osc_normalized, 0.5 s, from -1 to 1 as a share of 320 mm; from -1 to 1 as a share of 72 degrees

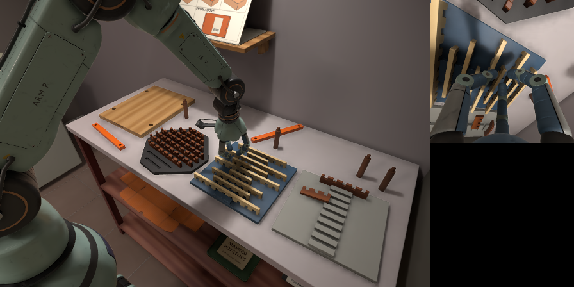R 504 -130 921, 16 1 -99, 99 -5 16, 21, tips 0 -18 147, 16 9 147, -16 9 147. Camera -14 -469 1455, 61 48 -63, 60 -80 -3

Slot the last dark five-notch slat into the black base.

[0.130, -0.414, 0.009, -0.003, -0.085, 0.041, 0.70, 0.000, 0.000, 0.000, 0.000, 0.000, 0.000, 0.000, 0.000, 0.000]
